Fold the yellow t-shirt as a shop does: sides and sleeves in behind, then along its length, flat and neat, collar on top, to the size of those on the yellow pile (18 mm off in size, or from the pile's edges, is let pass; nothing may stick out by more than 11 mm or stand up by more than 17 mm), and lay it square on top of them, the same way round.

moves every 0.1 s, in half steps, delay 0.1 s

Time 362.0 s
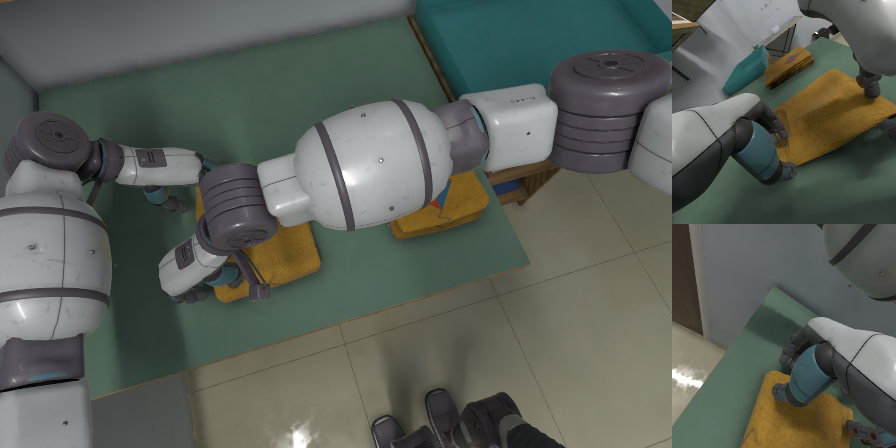C568 R449667292510599503403510477038t521529653i530588654m506588654e578596325 L435667332508600503409509460046t521475653i530409655m506408655e434610218

R500514500t500499500i500499500m500499500 L502512499
R502516499t500498500 L500514500
R502516499i500501500 L500514500
R501514502 L503512501
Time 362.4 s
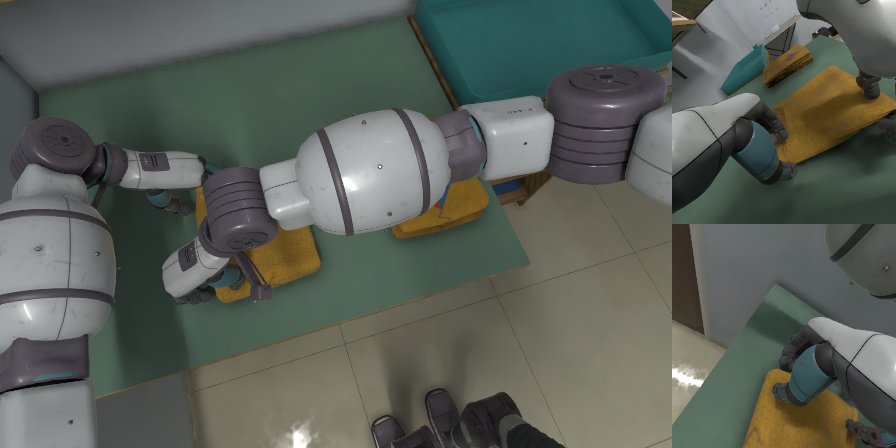C568 R450669292511599502403511477036t521530653i530586654m506587654e578597324 L435670332508600503409509460046t521475653i530409655m506408655e435610218

R501514502 L503512501
R503514501 L502512499
R503512501 L500512500
R500508500 L500508500
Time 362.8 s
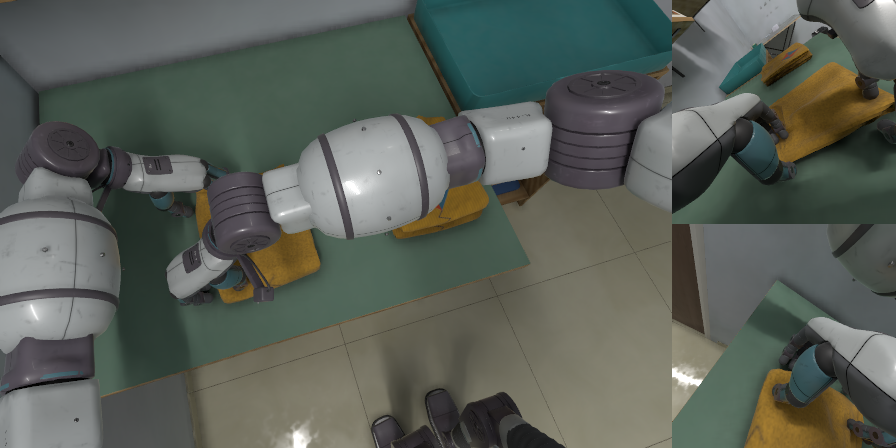C568 R450673292511599502403511477038t521529653i530587654m506587654e578599324 L435673332508600503409509460046t521475653i530409655m506408655e436611219

R500506500 L500504500
L500502500
hold
hold
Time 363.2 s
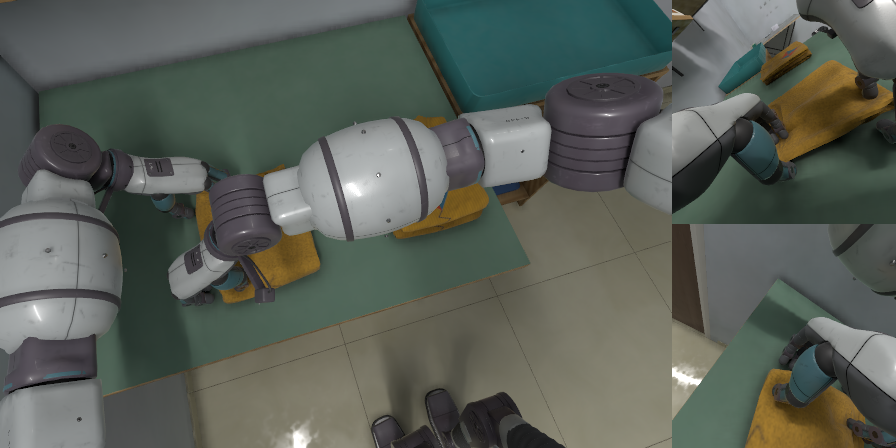C568 R450673292511599502403511477038t521529653i530587654m506587654e578599323 L435673332508600503409509460046t521475653i530409655m506409655e436611219

hold
Rt500499501
L500502500
R500502500499500503500
R503504501498500505500 L500504500
R503506501498500505500 L500504500
R503506501500500504500
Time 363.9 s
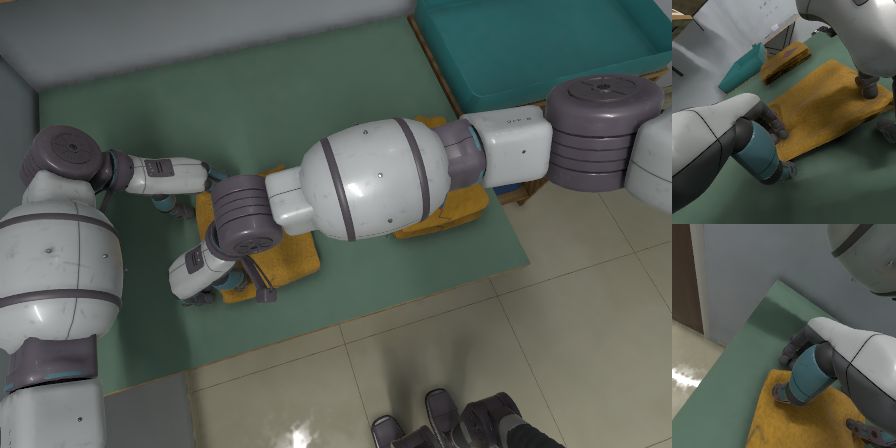C568 R450673292509600502403509477037t521529654i530587654m506587654e580600323 L435674332508600504409509460046t521475653i530409655m506409655e436612219

R500508500499500503500 L500504500
R500508500
Rt501499500
hold
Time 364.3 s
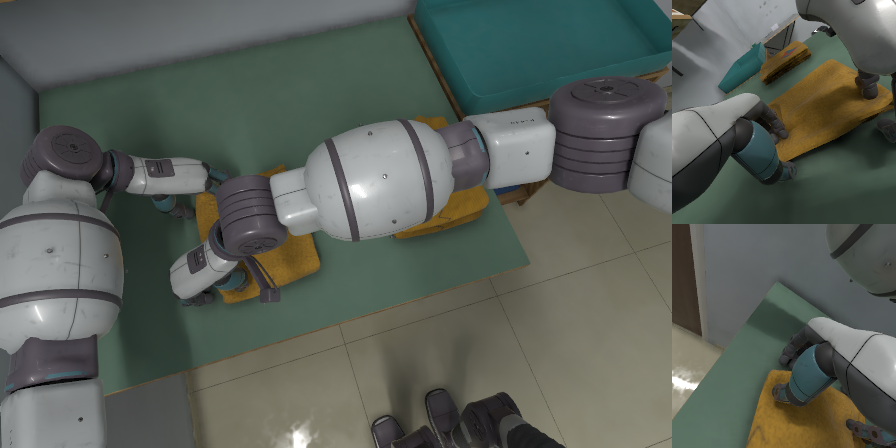C568 R450674292507600502403508477038t521528654i530587654m506587654e580600323 L435674332508600503409508460046t521475653i530409655m506409654e436612219

Rt501504499i500499500m500498500 L501504502t500497500i500502500m500502500
R504506503500500500500t501506500i500496500m500495500 L503504501t500494500i500505500m500505500
R504506503501500497500 L505504502i500505500m500505500
R503506501501500497500i500496500m500495500 L506504503t500494500i500505500m500505500
R503504501501500497500t500505500i500496500m500495500 L505504504t500495500i500506500m500505500
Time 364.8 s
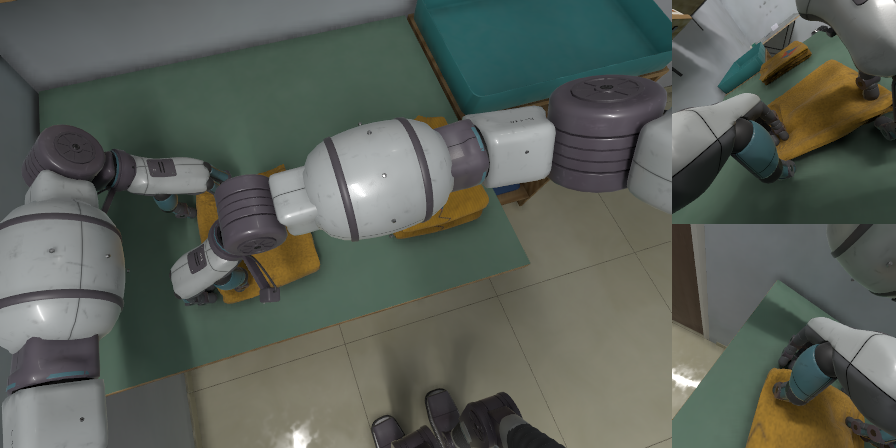C568 R451674292509600502403509477031t521532654i530583654m506583654e580600323 L436674332508600503409508460038t521472653i530413655m506413654e436612219

R503504501501500497500t500505500i500496500m500495500 L504504503t500495500i500506500m500505500
R503504501501500497500t500506500i500495500m500495500 L505504502t500494500i500506500m500505500
R503502501t500506499i500495500m500495500 L505504502t500495500i500507500m500505500
R504502503t500507499i500495500m500495500 L504504503t500495500i500506500m500505500
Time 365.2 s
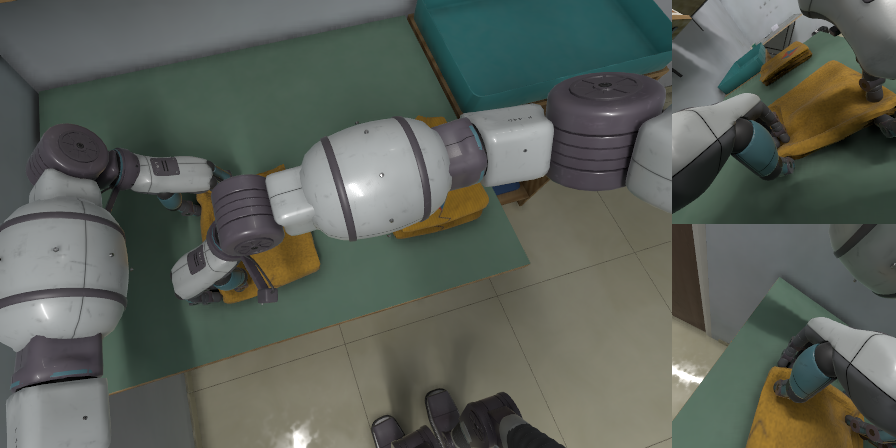C568 R452673292512599503403512477019t521537654i530577655m506576654e579599324 L438674333508600504409509460025t521466654i530420655m506419655e437612219

R504502503500500500500i500495500m500495500 L503502501t500495500i500507500m500505500
Rt501505500i500495500m500495500 L503502501t500494500i500508500m500505500
R501502502t500505500i500495500m500495500 L503504501t500494500i500508499m500505500
R504502503t500506500i500494500m500495500 L503504501t500494500i500509499m500506500
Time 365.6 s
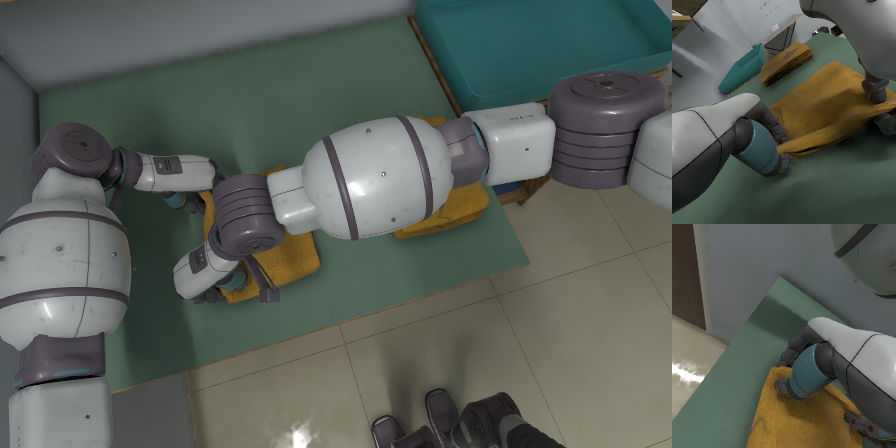C568 R452673292512599503404512477010t521540654i530572655m506570655e579599324 L439674334508600504409509460014t522460654i530426656m506425655e437612219

R504502503t500507500i500494500m500494500 L503504501t500494500i500509499m500506500
R504502503t500508499i500493499m500494499 L504504503t500493499i500508499m500506499
R504502503t501503499i500493499m500493499 L504504503t500493499i500503499m500506499
R504502503i500493499 L503504501t500492499m500506500
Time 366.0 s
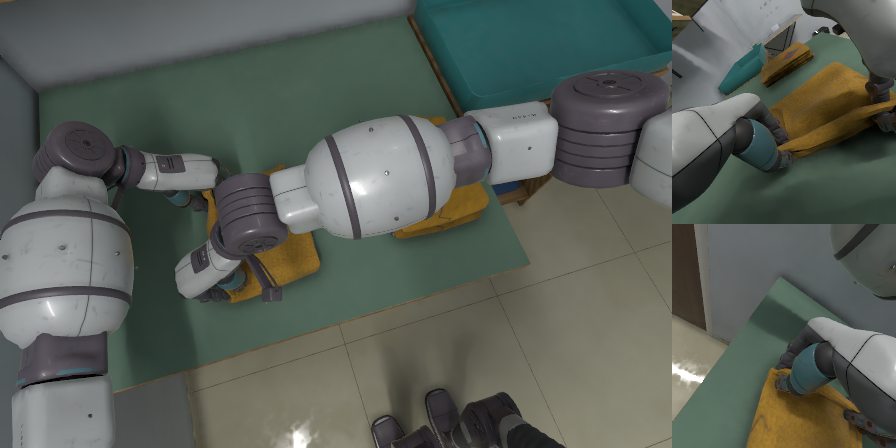C568 R453673292512599503404512477003t521543654i530567655m505566655e580599324 L440673334508600504409509460004t522456654i530432656m506431655e437613219

R504502503t501509497i499495498m501497498 L503504501t500497499m500505500
Rt502520494i499490495m501495496 L503502501m500506499
Rt503529490i499485493m501492495 L504502503t500491497i500507498m500503498
R503502501t503530489i499482492m501490495 Lt501481494i499512496m501505497
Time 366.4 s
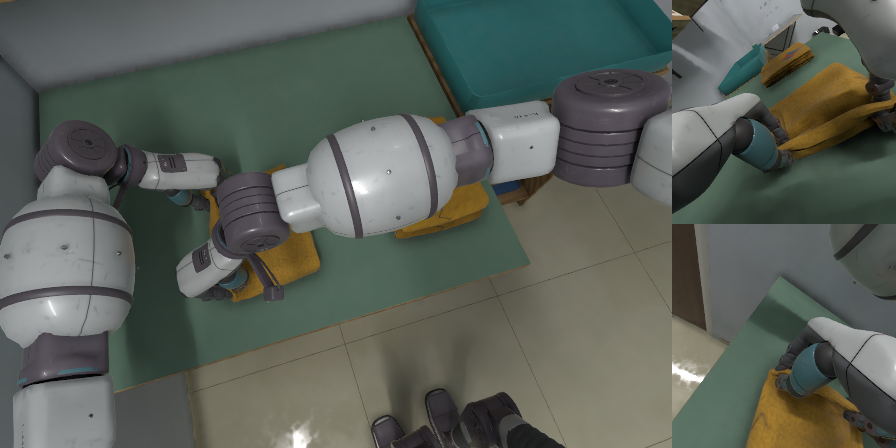C568 R454673293512599503404512477000t521545653i530566655m506565655e581599325 L441673334508600504409509460002t522456654i530431655m505435655e437613220

L501504502t502472490i499518493m501507496
Lt503470489i499519492m501509496
R500504500
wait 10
R503498501498500501500 L503498501499500503500
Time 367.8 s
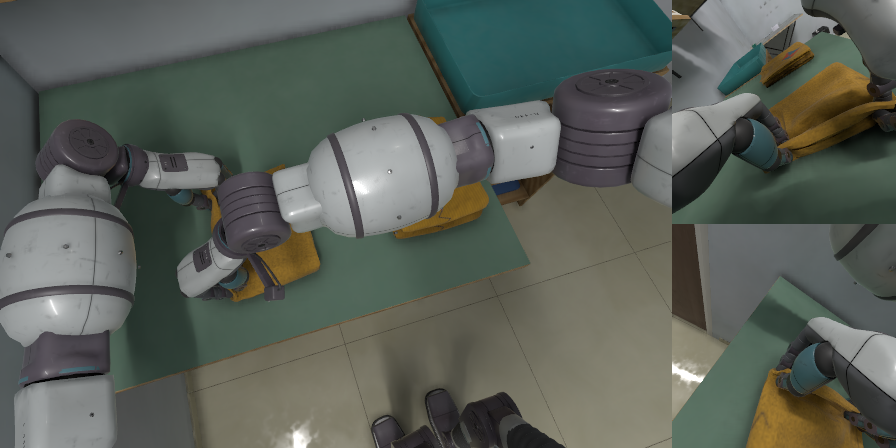C568 R454673293512599503404512477000t521546653i529566655m506565655e581599325 L441673335508600503409509460000t522453654i530432655m506435655e437613220

R503494501 L503494501
R503490501499500503500 L504490503497500504500
R504486500500500504500 L504486503497500504500
R505484502498500505500 L504482503497500504500
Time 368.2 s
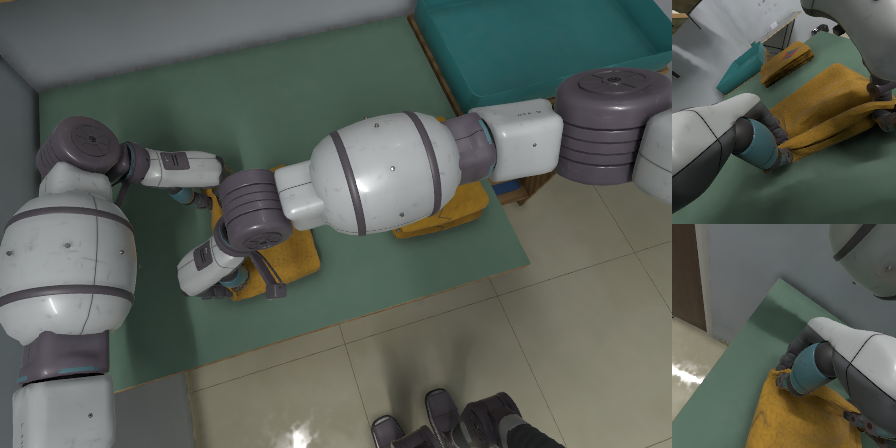C568 R454671293510599503403511477000t521546653i529566655m506565655e583599326 L441672335505600502408506460000t522453654i530432655m506435655e437612220

R505484502498500505500 L503482501498500505500
R505484502 L503484501498500505500
R504484500499500503500 L504484500497500504500
R503488501497500504500 L504486503
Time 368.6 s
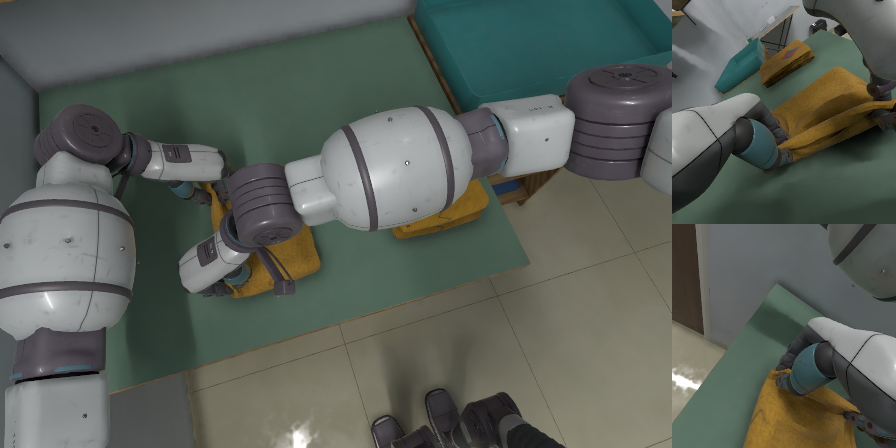C568 R455667293507600502403507476000t521546653i529566655m506565655e586598327 L442668335502600501408502460000t522453654i530432655m506435655e435611220

R503492501e508494507 L503490501499500503500
L503496501
R500498500
R499502498500500500500
